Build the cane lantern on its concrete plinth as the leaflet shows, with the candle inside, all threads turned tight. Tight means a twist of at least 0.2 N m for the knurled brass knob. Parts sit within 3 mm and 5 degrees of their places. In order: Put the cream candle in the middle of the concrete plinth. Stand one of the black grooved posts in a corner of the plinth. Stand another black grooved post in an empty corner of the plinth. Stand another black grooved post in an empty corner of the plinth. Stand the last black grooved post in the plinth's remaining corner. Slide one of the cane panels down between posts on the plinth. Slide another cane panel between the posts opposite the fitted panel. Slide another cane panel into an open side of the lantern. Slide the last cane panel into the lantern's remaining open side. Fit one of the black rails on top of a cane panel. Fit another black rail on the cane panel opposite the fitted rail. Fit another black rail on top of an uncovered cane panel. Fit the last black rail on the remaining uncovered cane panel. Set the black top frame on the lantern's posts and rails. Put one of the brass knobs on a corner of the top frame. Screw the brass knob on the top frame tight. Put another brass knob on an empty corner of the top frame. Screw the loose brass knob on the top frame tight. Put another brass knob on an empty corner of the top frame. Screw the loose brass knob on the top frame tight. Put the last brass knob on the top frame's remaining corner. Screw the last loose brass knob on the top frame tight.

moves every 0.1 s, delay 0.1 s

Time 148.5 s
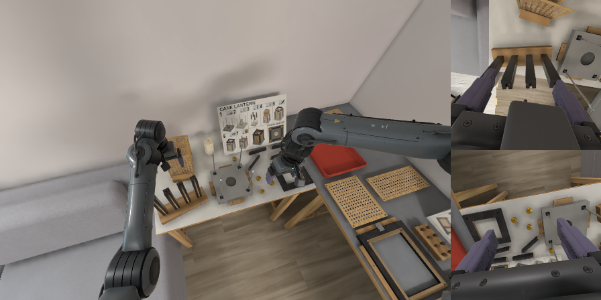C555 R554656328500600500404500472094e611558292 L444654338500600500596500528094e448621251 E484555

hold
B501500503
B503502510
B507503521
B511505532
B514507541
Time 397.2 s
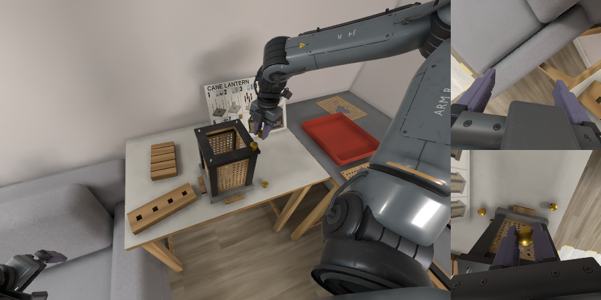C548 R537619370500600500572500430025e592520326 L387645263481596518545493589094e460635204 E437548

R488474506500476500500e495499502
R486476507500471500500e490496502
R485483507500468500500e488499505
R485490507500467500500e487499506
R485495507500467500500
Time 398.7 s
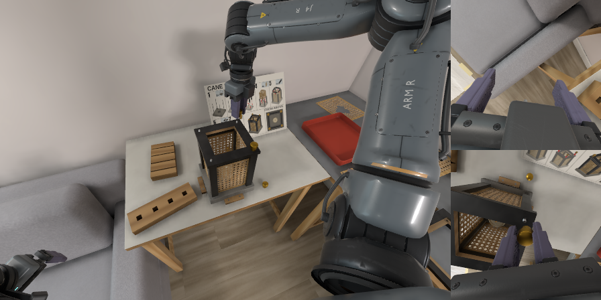C548 R516603381500600500567500574025e574518332 L387645263480596518545493589094e460635204 E437549

hold
hold
R500507499
R499514499
R500514500
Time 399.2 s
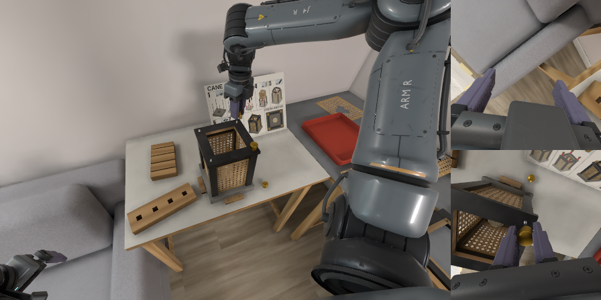C548 R515605381500600500564500577025e573518333 L387645263481596518545493589094e460635204 E437548

R500510500
R500508500
R500507500500504500500
R500504500500522500500
R500502500500541500500
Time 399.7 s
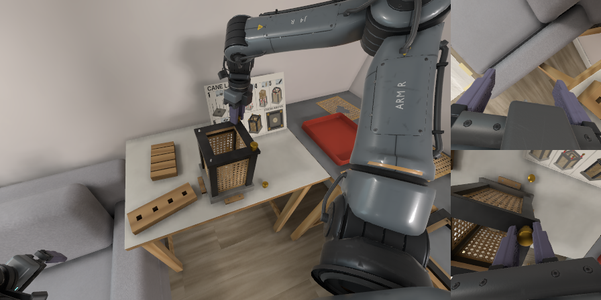C548 R515611381500600500570500572025e573521335 L387645263481596518545493589094e460635204 E437548

R500501500500549500500
R500501500500551500500e503506504
R500501500500552500500e501502501
R500501499500552500500e500500500
R500501499500551500500e501500500
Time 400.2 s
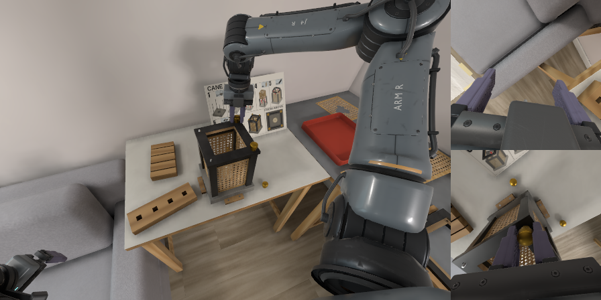C548 R515611381500600500599500486025e575525337 L387645263481596518545493589094e460635204 E437549

R500501499500551500500e500499500
R500501499500551500500e500501500
R500501500500551500500e501503502
R500501500500552500500e501501501
R500501500500552500500e501500500
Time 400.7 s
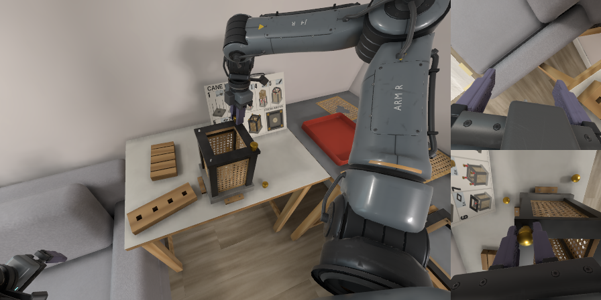C548 R515611381500600500544500410025e575525338 L387645263481596518545493589094e460635204 E437549

R500501500500551500500e500499499
R500501500500551501500e501501500
R500501500500552501500e500500500
R500501500500552500500e500501501
R500501500500552500500e499500500
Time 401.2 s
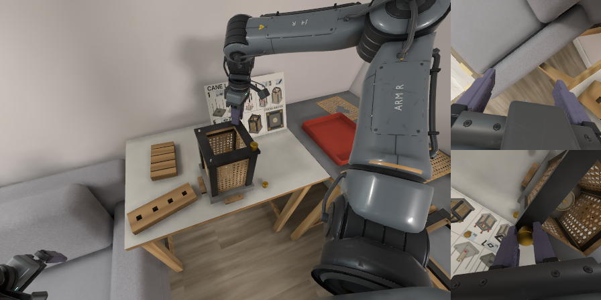C548 R515611381500600500450500414025e575525337 L387645263481596518545493589094e460635204 E437549

R500501500500552500500
R500501500500551500500e502506504
R500501500500548500500e500500501
R500501500500530500500
hold
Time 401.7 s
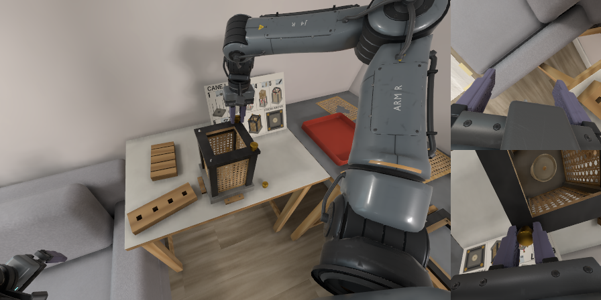C548 R515611381500600500401500488025e575526338 L387645263481596518545493589094e460635204 E437548

hold
R500501500500500500500
hold
R500500500
hold
hold
hold
R500500500500500500510
R500500500500500500509
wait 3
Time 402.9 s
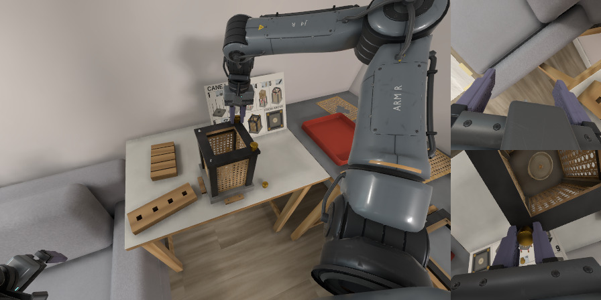C548 R515611381500600500400500491027e575526338 L387646263481596518545493589094e460635204 E437548

hold
R500500500500498500500
R500500500500482500500
R500501500500462500500
R500501500500451500500
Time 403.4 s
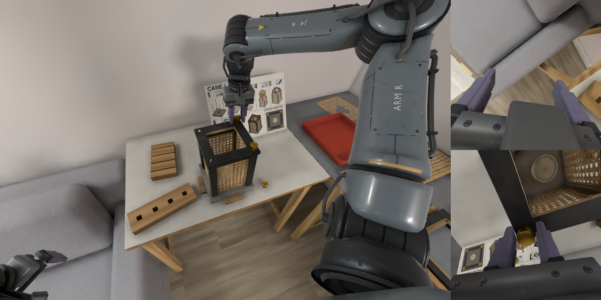C548 R515611381500600500404500472034e575525338 L387646263481596518545493589094e460635204 E437548

R500500500500449500500
R500500501500449500500e493487490
R500500500500448500500
R501500500500448500500e498495497
R500500500500449500500e503503502
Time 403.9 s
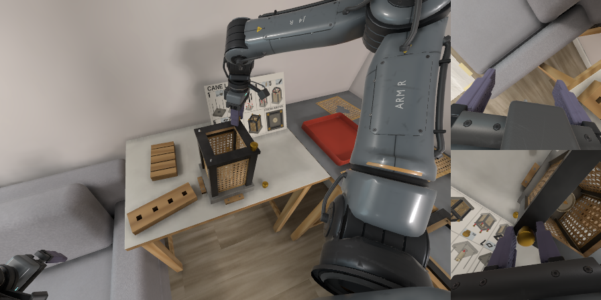C548 R515611381500600500470500405034e572519334 L387645263481596518545493589094e460635204 E437549

R500500500500449500500
R500500500500448500500e500500500
R500499500500448500500e500500501
R500500500500448500500e501502502
R500500500501449500500
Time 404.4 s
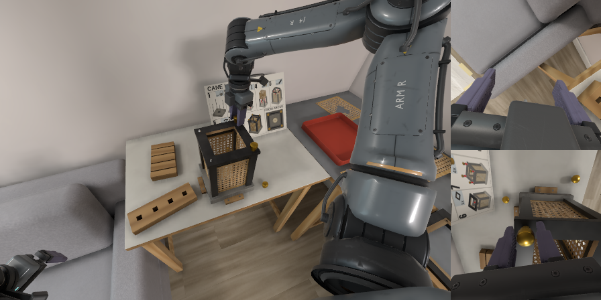C548 R515611381500600500562500422034e572520334 L387646263481596518545493589094e460635204 E437548

R500500500500448500500e500500499
R500500500500448500500e500501501
R500501500500449500500e500501501
R500500500500449500500e499499499
R500500500500448500500e499499500
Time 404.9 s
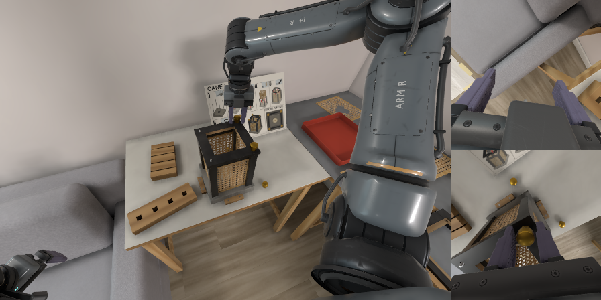C548 R515611381500600500600500508034e572520334 L387646263481596518545493589094e460635204 E437548

R500499500500448500500e501501501
R500500500500449500500e501501500
R500500500500449500500e501502501
R500500500500448500500
R500500500500448500500e500499500
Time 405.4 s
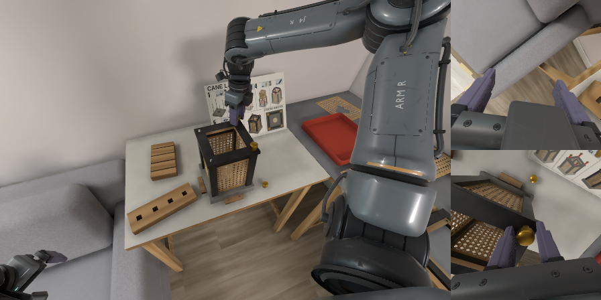C548 R515611381500600500548500588034e572520334 L387646263481596518545493589094e460635204 E437549

R500500500500450500500e501501501
R500500500500466500500
hold
R500500500500498500500
R500500500500500500467
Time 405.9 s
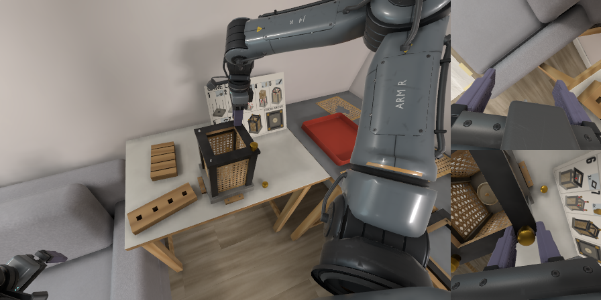C548 R515611381500600500490500599034e572519333 L387646263481596518545493589094e460635204 E437548

hold
hold
hold
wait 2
R500500500500502500500
R500500500500518500500
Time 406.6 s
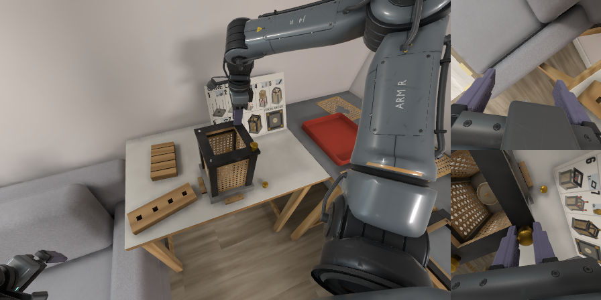C548 R515611381500600500490500599025e572519333 L387646263481596518545493589094e460635204 E437548

R500500500500538500500e507512509
R500500500500549500500
R500500500500551501500
R500500500500551501500
R500500500500552500500e501503502
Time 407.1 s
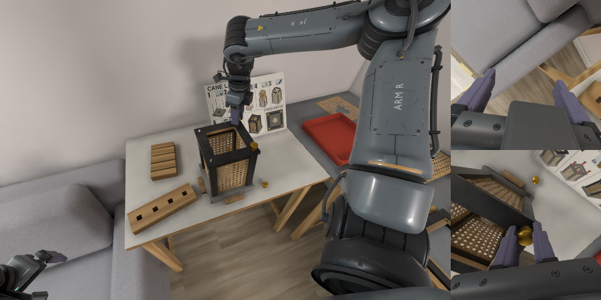C548 R515611381500600500555500584025e575524337 L387646263481596518545493589094e460635204 E437548

R500500500500552500500
R500501500500551500500e499498499
R500500500500552500500
R500500500500552500500e500498499
R500500500500552500500e500499499
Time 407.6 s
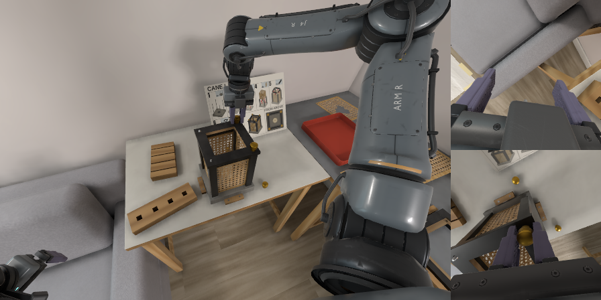C548 R515611381500600500600500501025e575526338 L387646263480596518545493589094e460635204 E437548

R500500500500551500500e500498498
R500500500500551501500e501501500
R500500500500552501500e501499499
R500500500500552500500
R500500500500552500500e501501501
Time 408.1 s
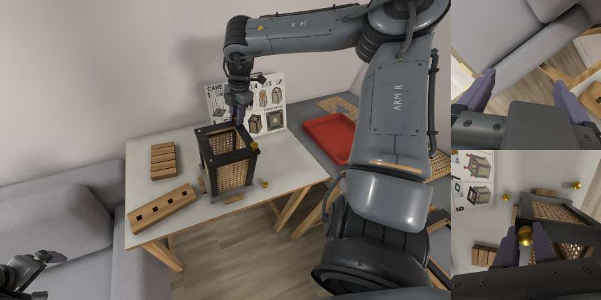C548 R515611381500600500556500417025e575525338 L387646263481596518545493589094e460635204 E437549

R501500500500552500500e501501500
R501500500500551500500e500499499
R501500500500552500500e501500500
R500500500500552500500e500498499
R500500500500552500500e500500500
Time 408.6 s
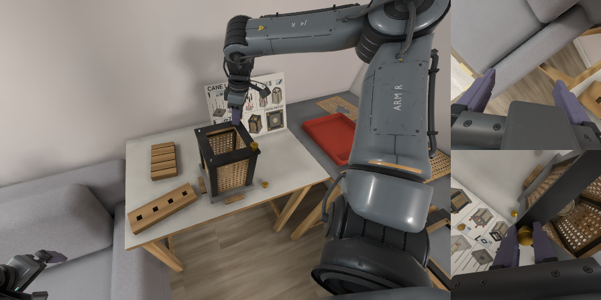C548 R515611381500600500462500408025e575525338 L387646263481596518545493589094e460635204 E437548

R501500500500552500500e501502501
R501500500500552500500e501501500
R500500500500550500510
R500500500500535500509
R500500500500515500500
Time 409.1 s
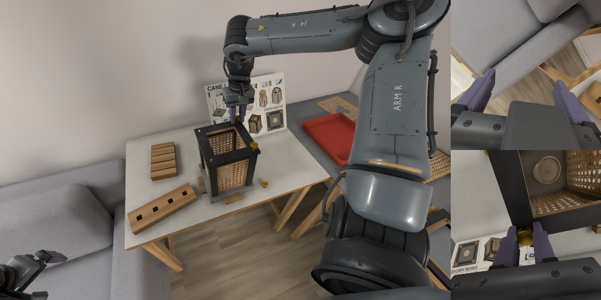C548 R515611381500600500402500480025e576526338 L387646263481596518545493589094e460635204 E437548

hold
hold
hold
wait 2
R500500500500478500500
R500500500500456500500
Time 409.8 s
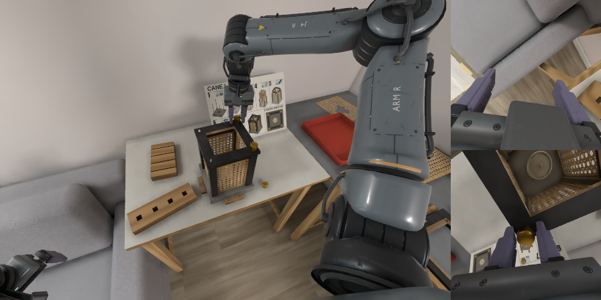C548 R515611381500600500400500493034e576527339 L387646263481596518545493589094e460635204 E437548

R500500500500449500500e495487491
R500500500500449500500
R500500500500449500500
R500500500500448500500
R500500500500448500500e497494496
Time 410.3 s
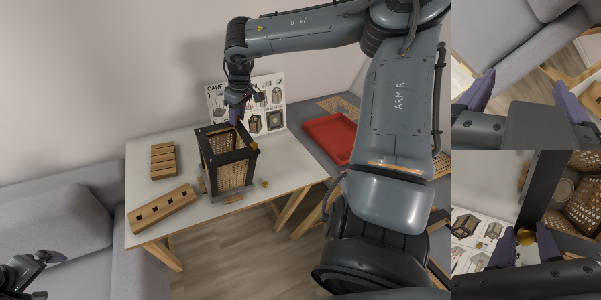C548 R515611381500600500444500417034e573521335 L387646263481596518545493589094e460635204 E437548

R500500499500448500500e499497498
R500500500500449500500e500500500
R500500500500449500500
R500500500500448500500e500499499
R500500500501448500500e502503502
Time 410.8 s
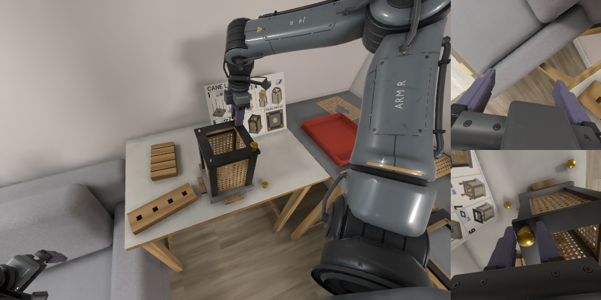C548 R515611381500600500538500408034e572519333 L387646263481596518545493589094e460635204 E437548

R500500500500448500500e501501501
R500500500500449500500e501501501
R500500500500449500500e500499499
R500500500500448500500e500500500
R500499500500448500500e500500500
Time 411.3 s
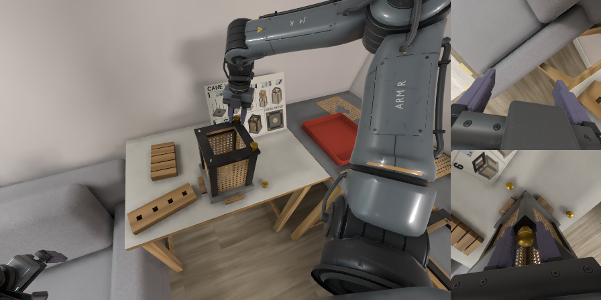C548 R515612381500600500598500481034e572520334 L387646263481596518545493589094e460635204 E437548

R500500500500448500500e501501501
R500500500500449500500e499499499
R500500500500449500500e500499499
R500500500500448500500e501501501
R500500500500448500500e500500500
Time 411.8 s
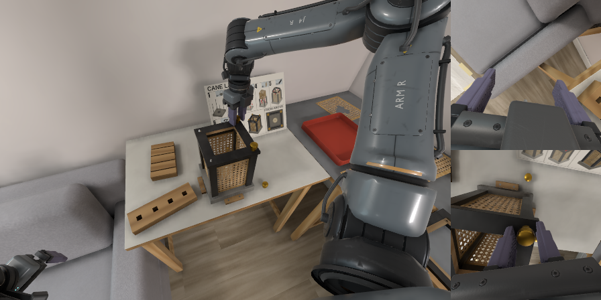C548 R515611381500600500570500571034e572519334 L387646263481596518545493589094e460635204 E437549

R500500500500448500500e501501501
R500500500500452500500
R500500500500470500500
R500500500
hold
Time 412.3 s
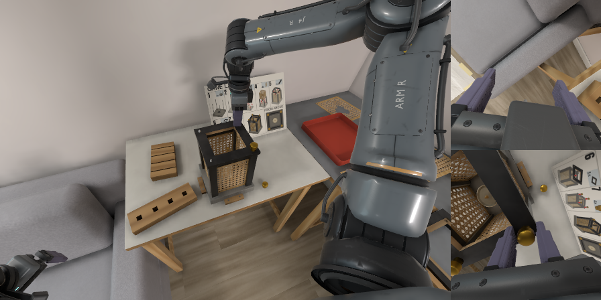C548 R515611381500600500493500600034e571519333 L387646263481596518545493589094e460635203 E437548

R500500501500500500467
hold
R500500500
hold
hold
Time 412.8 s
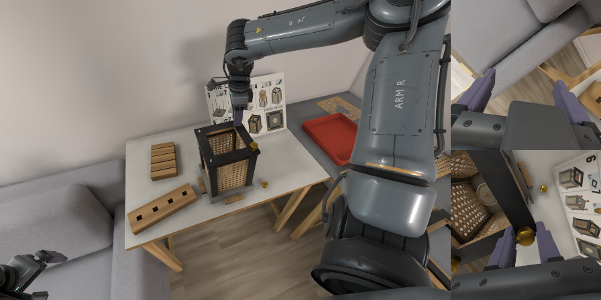C548 R515612381500600500491500600030e571519333 L387646263481596518545493589094e460635203 E437548

hold
R500500500500504500500
R500500500500522500500
R500500500500541500500
R500500500500550500500
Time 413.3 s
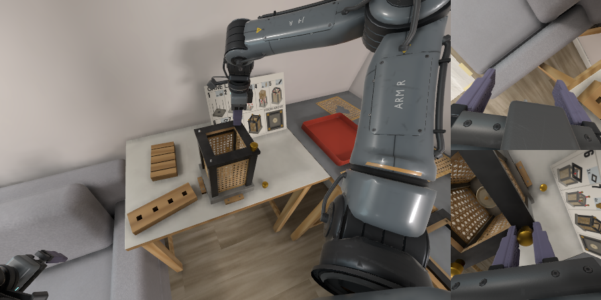C548 R515612381500600500506500600025e572520334 L387646263481596518545493589094e460635204 E437548

R500500500500552500500
R500500500500552500500
R500500500501551500500e504507504
R500500500501551500500
R500500500500552500500e500499499
